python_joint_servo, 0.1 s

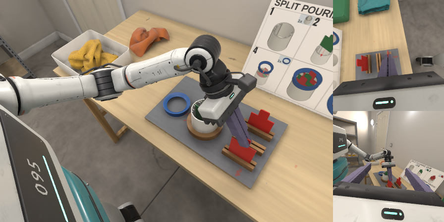R joints 6 39 37 113 -55 91 -43, 374 -272 1163, 31 95 -7, 95 -31 1, 128. L joints 52 13 -47 92 -120 88 -19, 503 -46 933, 12 -51 -85, -97 -24 0, 2. Torso joints 379. Base. Camera 243 -159 1424, 27 53 -80, 80 -59 -12
right.servo_j([0.102, 0.683, 0.654, 1.976, -0.956, 1.595, -0.759])
right.gripper.move(0.128)
left.servo_j([0.909, 0.223, -0.814, 1.606, -2.089, 1.541, -0.340])
left.gripper.move(0.002)
torso.move(0.379)
base.move(0.000, 0.000, 0.000)

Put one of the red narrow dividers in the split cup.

left.servo_j([0.976, 0.203, -0.766, 1.624, -2.054, 1.631, -0.302])
left.gripper.move(0.000)
